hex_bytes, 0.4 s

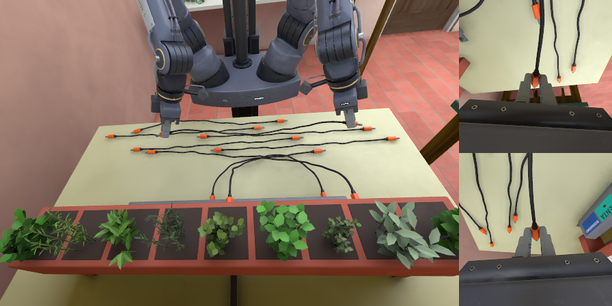R -240 433 437, -40 91 -13, 30 0 -95, 14. L 297 431 425, 40 91 -14, 32 0 95, 14. Base. Camera 583, -8 78 61, 100 10 0

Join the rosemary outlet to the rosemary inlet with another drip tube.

6D087872A6FA7F95C0FFFA835D252691A806A56FFF800800800
